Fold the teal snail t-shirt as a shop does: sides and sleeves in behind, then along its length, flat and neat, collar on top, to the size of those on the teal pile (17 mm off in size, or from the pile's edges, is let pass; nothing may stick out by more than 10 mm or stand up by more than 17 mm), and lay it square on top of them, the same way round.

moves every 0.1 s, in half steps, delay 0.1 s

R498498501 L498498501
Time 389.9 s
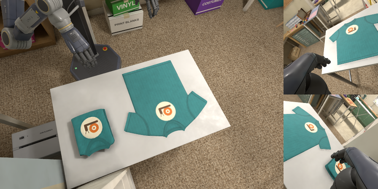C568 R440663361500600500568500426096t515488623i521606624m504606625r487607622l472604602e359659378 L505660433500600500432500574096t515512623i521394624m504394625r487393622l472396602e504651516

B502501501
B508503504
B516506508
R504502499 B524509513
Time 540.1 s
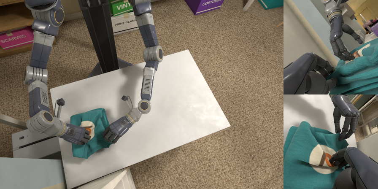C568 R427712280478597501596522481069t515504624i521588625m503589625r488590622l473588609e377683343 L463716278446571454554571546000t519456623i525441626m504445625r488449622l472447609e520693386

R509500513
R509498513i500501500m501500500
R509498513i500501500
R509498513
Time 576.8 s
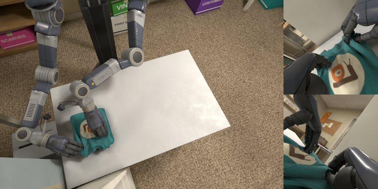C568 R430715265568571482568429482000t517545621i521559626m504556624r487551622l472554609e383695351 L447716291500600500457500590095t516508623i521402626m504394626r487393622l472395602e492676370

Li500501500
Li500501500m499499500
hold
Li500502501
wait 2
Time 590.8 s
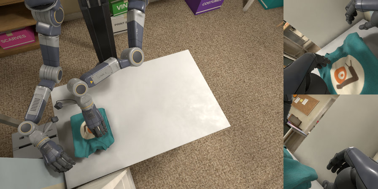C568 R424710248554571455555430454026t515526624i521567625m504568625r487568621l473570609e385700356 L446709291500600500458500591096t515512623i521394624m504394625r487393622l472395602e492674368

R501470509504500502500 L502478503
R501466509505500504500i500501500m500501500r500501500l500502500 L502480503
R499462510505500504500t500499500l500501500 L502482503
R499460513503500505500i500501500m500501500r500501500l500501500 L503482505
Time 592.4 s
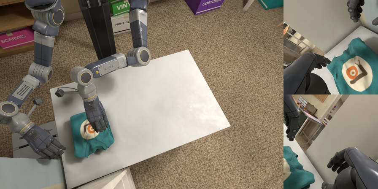C568 R417690264535590474573456447035t515522624i521572625m504572625r487572622l473574609e374695355 L451695295500600500470500595096t515512623i521394624m504394625r487393622l472395602e500672367

R480490535509492513500 L510490512500508500500
R480492535509492513500t500499500i500501500m500501500r500501500 L510492512500508500500
R480494535510490512500m500501500 L509492513500508500500
R480494532509490511500i500501500m500501500r500501500l499501500 L508492512500508500500
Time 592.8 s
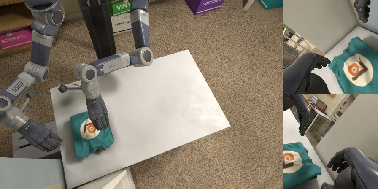C568 R411688272527595482580468450037t515521624i521573625m504573625r487573622l473575609e370692354 L453693298500600500476500597096t515512623i521394624m504394625r487393622l472395602e503674368

R484494530507492510500m500501500 L508494509500508500500
R486496526507494510500t500499500i500501500m500501500r500501500 L508494509500506500500
R488498522506494508500r500501500l500501500 L508494509500504500500
R491498518504496507500 L506496508500504500500
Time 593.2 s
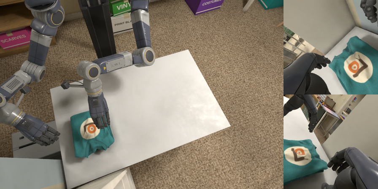C568 R407688278520597489585477453039t515520624i521574625m504574625r487574622l472576609e367690354 L454692299500600500481500598096t515512623i521394624m504394625r487393622l472395602e505675369

R495498511502498503500
hold
hold
L501498502
hold
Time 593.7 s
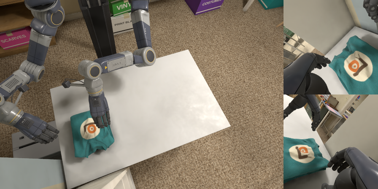C568 R406688279518598491586480454039t515520624i521574625m504574625r487575622l473577609e366689354 L455692300500600500482500598096t515512623i521394624m504394625r487393622l472395602e506675369

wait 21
Rt506502501i500506501m500502500
Rt531517498i501525499m500512502r500506501l500501500
Rt549538485i503545490m500537502r499519501l496511498
Rt546557467i505553479m500566486r497550491l492526493
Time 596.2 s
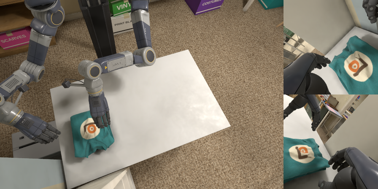C568 R406688279518598491586480454043t534528625i522590626m504582627r487578622l472578609e366689354 L455691300500600500482500598096t515512623i521394624m504394625r487393622l472395602e506675369

Rt518564456i505543474m501559479r496555483l489537482
Rt494550462i503524482m501534481r497543480l491534478
Rt485527480i501511490m500511491r498523483l496519484
Rt488511494i500504496m500508493r499511489l498508491
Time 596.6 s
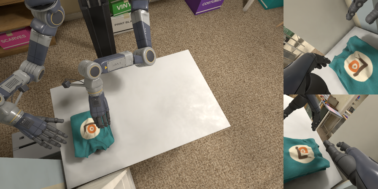C568 R406688279518598491586479454031t565597578i527641600m505646609r483637606l461618590e366689354 L455691300500600500482500598096t515512623i521394624m504394625r487393622l472395602e506675369

Rt494504499i500502498m500506494l500503497
Rm500505495
Rm500502498
Rt501500499
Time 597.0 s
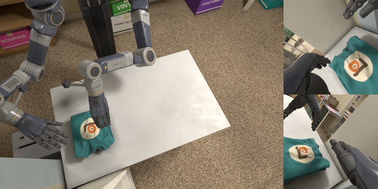C568 R406688279518598491586479454030t556604575i527644597m504654602r482645597l460623585e366689354 L455691300500600500482500598096t515512623i521394624m504394625r487393622l472395602e506675369

Rt500500499
hold
Rt499500500m500500499
hold
Rm500500499
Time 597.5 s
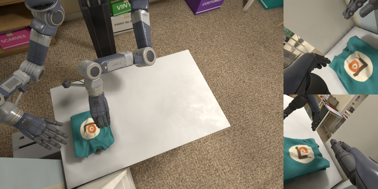C568 R406688279518598491586479454030t556604574i527644597m504653602r482645597l461623585e366689354 L455691300500600500482500598096t515512623i521394624m504394625r487393622l472395602e506675369

hold
Rm500500501
hold
hold
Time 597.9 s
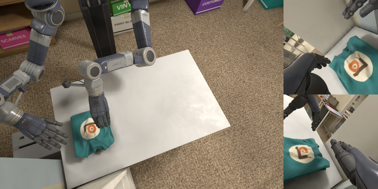C568 R406688279518598491586479454030t555604574i527644597m504654601r482645597l461623585e366689354 L455691300500600500482500598096t515512623i521394624m504394625r487393622l472395602e506675369

Rm500499500
Rm500501499
Rm500500499
hold
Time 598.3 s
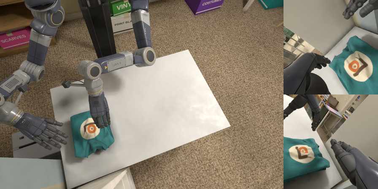C568 R406688279518598491586479454030t555604574i527644597m504654601r482645597l461623585e366689354 L455691300500600500482500598096t515512623i521394624m504394625r487393622l472395602e506675369

hold
hold
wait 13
R506500506499506498500
R509502506496512498500
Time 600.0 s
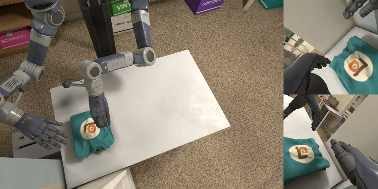C568 R406688279518598491586479454030t555604574i527644597m504653602r482645597l461623585e366689354 L455691300500600500482500598096t515512623i521394624m504394625r487393622l472395602e506675369

R513504508495514496500
R516504509494518494500
R516508509494522494500
R518512509492522496500
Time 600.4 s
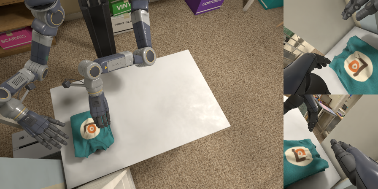C568 R409689280520597485580475445030t555604574i527644597m504653602r482645597l461623585e368694358 L455691300500600500482500598096t515512623i521394624m504394625r487393622l472395602e506675369

R520514508492524496500
R522516507491524494500
R523518509491524494500
R523522509493526493500
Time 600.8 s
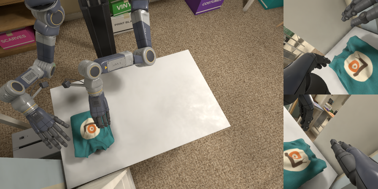C568 R413692281521595476567468433030t555604574i527644597m504653602r482645597l461623585e374702366 L455691300500600500482500598096t515512623i521394624m504394625r487393622l472395602e506675369

R524524508493524493500
R524526508492522496500
R523528506492522496500
R522530505492520496500
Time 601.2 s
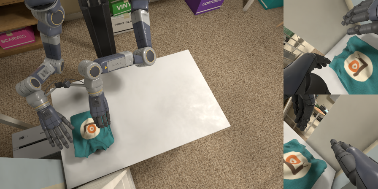C568 R417698282520592467552461424030t555604574i527644597m504653602r482645597l461623585e382709376 L455691300500600500482500598096t515512623i521394624m504394625r487393622l472395602e506675369

R522530505495518496500
R522532505495516496500
R518534502495514496500
R518534502496512498500
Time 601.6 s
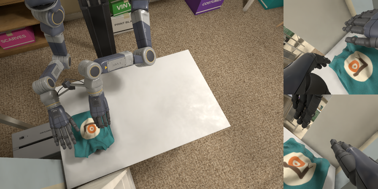C568 R422705282518590460539456419030t555604574i527644597m504653602r482645597l461623585e389713386 L455691300500600500482500598096t515512623i521394624m504394625r487393622l472395602e506675369

R517534501496510498500
R517532501497506499500
R514530500497504499500
R513530498
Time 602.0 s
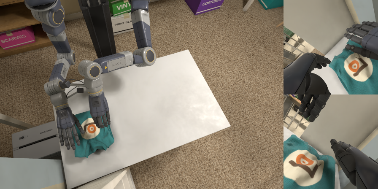C568 R426713282517589457532454417030t555604574i527644597m504653602r482645597l461623585e393715393 L455691300500600500482500598096t515512623i521394624m504394625r487393622l472395602e506675369

R513530498
R512528499
R509526499
R508524497
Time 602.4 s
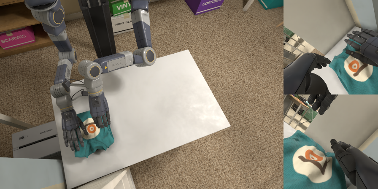C568 R428720281517588456531453417030t555604574i527644597m504653602r482645597l461623585e394715395 L455691300500600500482500598096t515512623i521394624m504394625r487393622l472395602e506675369

R505520497
R504516499
R506510501
R504504502
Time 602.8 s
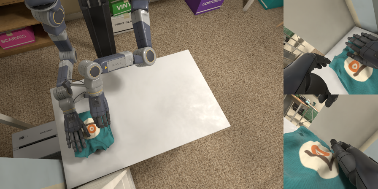C568 R430725280517588456531453417030t555604574i527644597m504653602r482645597l461623585e395715396 L455692300500600500482500598096t515512623i521394624m504394625r487393622l472395602e506675369

R502502503
R502506503
R504508502
R505508504
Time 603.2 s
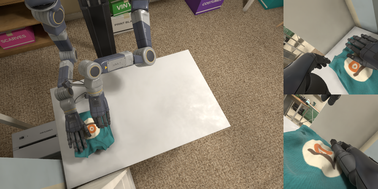C568 R430726280517588456531453417030t555604574i527644597m504653602r482645597l461623585e395715397 L455691300500600500482500598096t515512623i521394624m504394625r487393622l472395602e506675369

R505510504
R505510504
R505510504
R505508504
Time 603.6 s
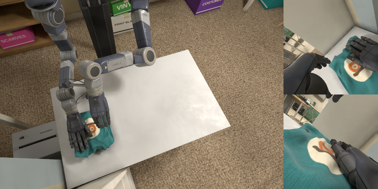C568 R431729281517588456531453417030t555604574i527644597m504653602r482645597l461623585e395715397 L455691300500600500482500598096t515512623i521394624m504394625r487393622l472395602e506675369

R505508504
R504506502
R502504503
R502502503
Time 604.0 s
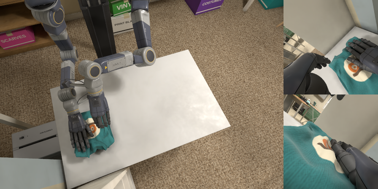C568 R432731281517588456531453417030t555604574i527644597m504653602r482645597l461623585e396715398 L455691300500600500482500598096t515512623i521394624m504394625r487393622l472395602e506675369

hold
R501500502
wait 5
R498498501
hold
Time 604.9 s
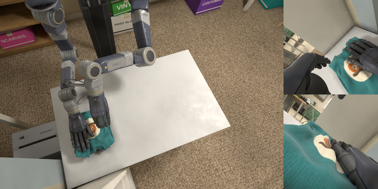C568 R432731281517588456531453417030t555604574i527644597m504653602r482645597l461623585e396715398 L455691300500600500482500598096t515512623i521394624m504394625r487393622l472395602e506675369

hold
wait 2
R501500502
R501504502
R501508502
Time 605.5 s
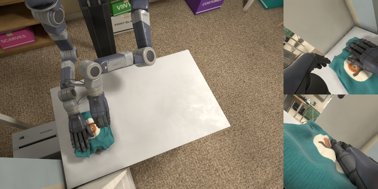C568 R432732281517588456531453417030t555604574i527644597m504653602r482645597l461623585e396715398 L455691300500600500482500598096t515512623i521394624m504394625r487393622l472395602e506675369

R501510502
R499508503
R501508504
R501508502
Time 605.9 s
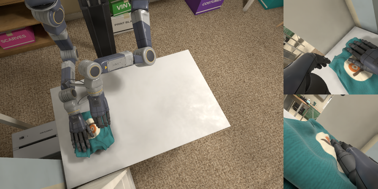C568 R432733281517588456531453418030t555604574i527644597m504653602r482645597l461623585e396715399 L455691300500600500482500598096t515512623i521394624m504394625r487393622l472395602e506675369

R501508502
R502508503
R501510502l499499500
Rr500499501
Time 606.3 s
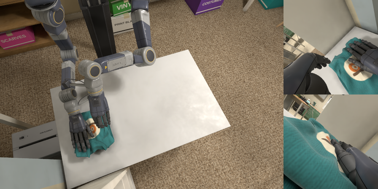C568 R432733281517588455530452417029t555604574i527644597m504653601r482645597l461623585e396715399 L455691300500600500482500598096t515512623i521394624m504394625r487393622l472395602e506675369

hold
Rt501499501
R502510503
hold
Rt500499501r500499501
R501512502t499500501
Rt499500501
Rt498500501r500499502
Rt497500501
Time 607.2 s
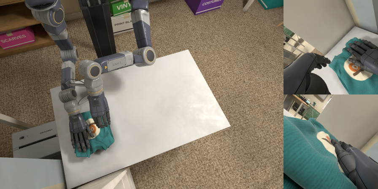C568 R432734281517588456530452418029t555604574i527644597m504653601r482645597l460622585e396715398 L455691300500600500482500598096t515512623i521394624m504394625r487393622l472395602e506675369

Rt497500502
Rt497500502
hold
Rt498500501
Rr501499501
Rl501500500
hold
Rt499500500
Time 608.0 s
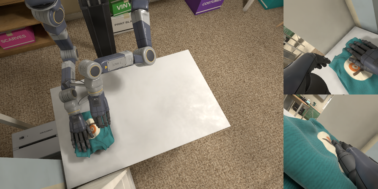C568 R432734281517588455531452418029t552605574i527644597m504653601r483645598l460623585e396715399 L455691300500600500482500598096t515512623i521394624m504394625r487393622l472395602e506675369

hold
hold
Rt498500501
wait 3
Rr500499500
hold
Rr499500500
hold
hold
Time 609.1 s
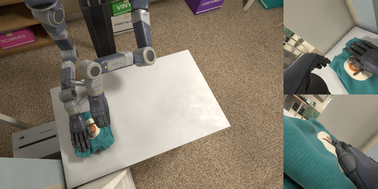C568 R432734281517588455531452418029t551605574i527644597m504653601r483645597l460623585e396715398 L455691300500600500482500598096t515512623i521394624m504394625r487393622l472395602e506675369

hold
Rr500499501
hold
Rr500499502
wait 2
Rr500500499
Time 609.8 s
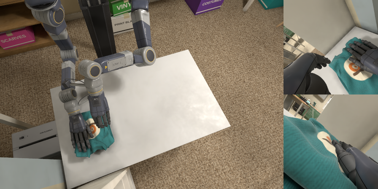C568 R432734281517588455531452418029t551605574i527644597m504653601r482645597l460623585e396715398 L455691300500600500482500598096t515512623i521394624m504394625r487393622l472395602e506675369

hold
Rr500501498
Rr500501499
hold
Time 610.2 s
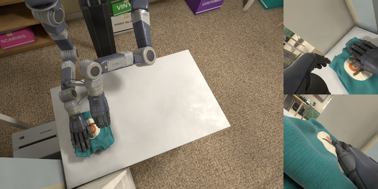C568 R432734281517588455531452418029t551605574i527644597m504653601r482644598l460623585e396715399 L455691300500600500482500598096t515512623i521394624m504394625r487393622l472395602e506675369

Rr500501498
Rt499500500r499501497
Rr499501497
Rr499501496
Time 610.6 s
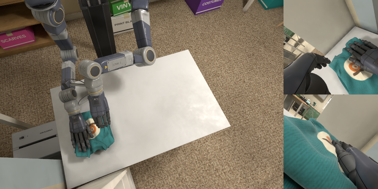C568 R432734281517588455531452418029t551605574i527644597m504653601r482645598l460623585e396715399 L455691300500600500482500598096t515512623i521394624m504394625r487393622l472395602e506675369

Rt500500501r499502495
Rr499503494
Rr500501497
R499510503r501499502
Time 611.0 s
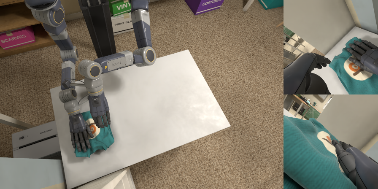C568 R432734281517588456531452418028t552605574i527644597m504653601r482648592l460623585e396715398 L455691300500600500482500598096t515512623i521394624m504394625r487393622l472395602e506675369

Rr501496507
Rr501496507
Rr500498503
hold
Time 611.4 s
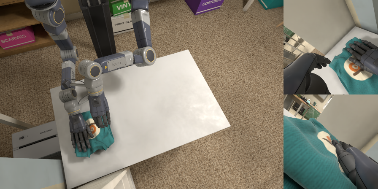C568 R432734281517588456531453417028t552605574i527644597m504653601r482645597l460623585e396715399 L455691300500600500482500598096t515512623i521394624m504394625r487393622l472395602e506675369

hold
Rt499499501
hold
Rr500499501
Rt498500501
L502500499
Rr500499501 L503502498501498502500
L506504494504496502500
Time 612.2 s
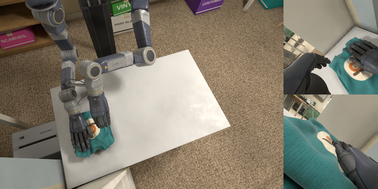C568 R432734281517588456531453417028t550605574i527644597m504653601r482645597l460623585e396715399 L455691300500600500482500598096t515512623i521394624m504394625r487393622l472395602e506675369

Rt499500501r500499502 L506506491506496501500
L507506488507498503500
L507506486507498503500
Rt500500501 L509508484508496502500
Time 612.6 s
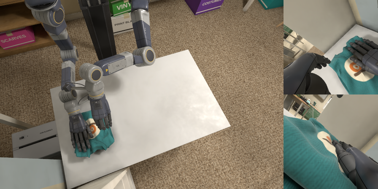C568 R432734281517588456531453418028t550605574i527644597m504653601r482645597l460623585e396715399 L456693298498600504480495598096t515512623i521394624m504394625r487393622l472395602e506674368

L510512486508496502500
Rt501499501 L510514486507496503500
Rt500499501r500499501 L509516484507496503500
L507518486507496503500
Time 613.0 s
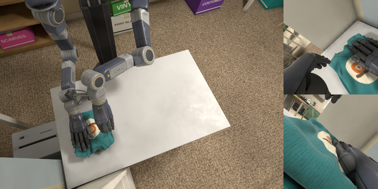C568 R432734281517588455531452418028t551605574i527644597m504653601r482645598l460623585e396715399 L458695294496599511477489597096t515512623i521394624m504394625r487393622l472395602e504672367

L506518487506496501500
L507520488504496499500
L506520491503498501500
L504522492
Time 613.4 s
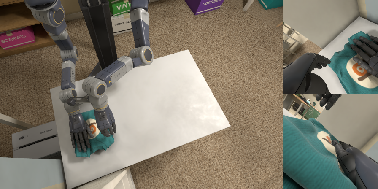C568 R432734281517588456531452418029t551605574i527644597m504653601r482645598l460623585e396715399 L460700291495599515474484595096t515512623i521394624m504394625r487393622l472395602e503671367

L504522495501500502500
L502522496
L502522496
Rr500499500 L501524494
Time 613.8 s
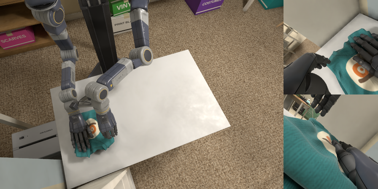C568 R432734281517588456531452418029t551605574i527644597m504653601r482645598l460623585e396715399 L460705290494598517474482595096t515512623i521394624m504394625r487393622l472395602e502672367

L501524497
Rt499500500 L499522498
L500520500
L500516500
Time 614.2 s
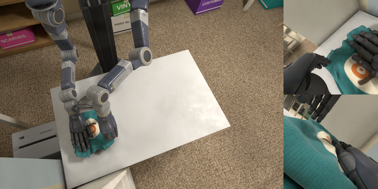C568 R432734281517588456531453417029t551605574i527644597m504653601r483645597l460623585e396715399 L461710289494598516474483595096t515512623i521394624m504394625r487393622l472395602e502674368

L500512500
Rt499500501r499499502 L498508501
L498504501
L497502499
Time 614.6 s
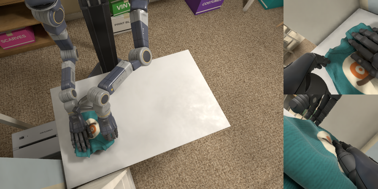C568 R432734281517588456531453417028t550605574i527644597m504653601r482645597l460623585e396715399 L460713288494598516474483595096t515512623i521394624m504394625r487393622l472395602e501675368

Rt500500501 L497500499
Rr500499501 L494500499
Rt501499501 L492500498
L492498498
